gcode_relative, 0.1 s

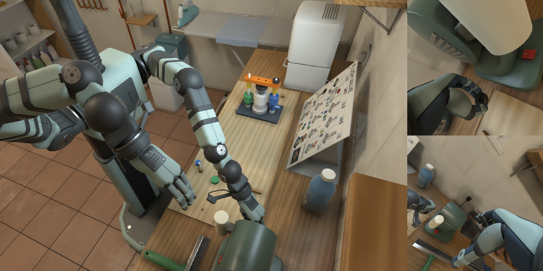R 538 -190 417, 0 0 -100, 100 0 0, 81, tips 13 -10 103, 18 89 104, 3 90 105, -11 90 102. L 655 -37 74, 1 0 -100, -98 21 0, 22, tips 12 -21 104, 20 -55 105, 5 -55 104, -8 -34 49. Base. Camera 786 -354 883, -44 50 -75, 81 57 -9

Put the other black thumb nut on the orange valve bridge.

T2 G91 G1 X-8.3 Y16.0 Z11.2 A0.0 B-0.1 C4.2 S6.6
T2 M100 (middle) 0.1 -0.1 1.0
T2 M100 (ring) 0.0 -0.2 -1.2
